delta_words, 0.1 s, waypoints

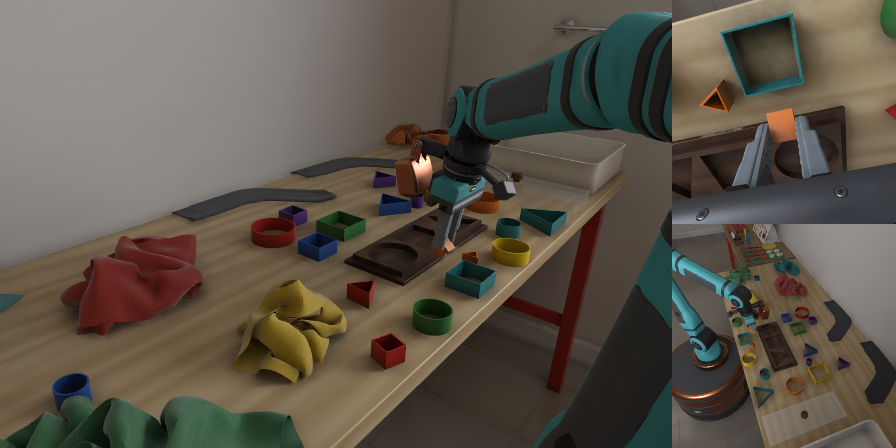R 199 389 859, -12 99 9, -63 -1 -78, 24. Camera 462, 1 39 92, 100 -3 0

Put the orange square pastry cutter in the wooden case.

R right 2 up 1 away 31 tipaway 8 tipleft 10 close 2
